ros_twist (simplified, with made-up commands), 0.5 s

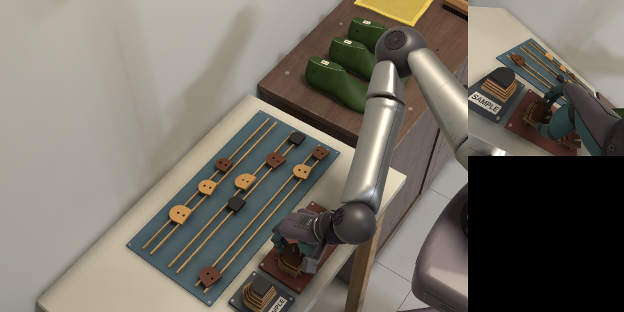R 387 160 50, 2 0 -100, 100 0 2, 41, tips 15 18 124, 24 74 125, 6 75 125, -10 43 56, -22 42 51. Base. Camera 29 710 1211, 42 -46 -78, -79 -61 -6

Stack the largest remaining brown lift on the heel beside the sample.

twist: {linear: {x: 0.000, y: 0.000, z: 0.007}, angular: {x: 0.00, y: 0.00, z: 0.00}}
gripper: {position: 0.048}
thumb: {thumb_x: -0.002, thumb_y: -0.044, thumb_z: 0.008}
index: {index_x: 0.003, index_y: 0.027, index_z: 0.003}
middle: {middle_x: 0.000, middle_y: 0.027, middle_z: 0.005}
ring: {ring_x: 0.000, ring_y: 0.000, ring_z: 0.000}
little: {little_x: 0.000, little_y: 0.000, little_z: 0.000}
cmd_vel: {linear: {x: 0.000, y: 0.000}, angular: {z: 0.000}}
